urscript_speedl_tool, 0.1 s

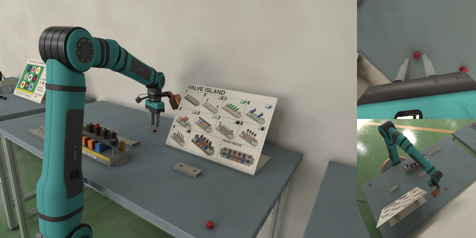R -108 427 1214, 0 100 0, -61 0 79, 32. Camera 469, 1 31 95, 100 -4 0

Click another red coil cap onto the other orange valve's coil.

speedl(in_tool([-0.003, -0.005, 0.042, 0.00, 0.00, 0.00]), a=5)
rq_move(181)
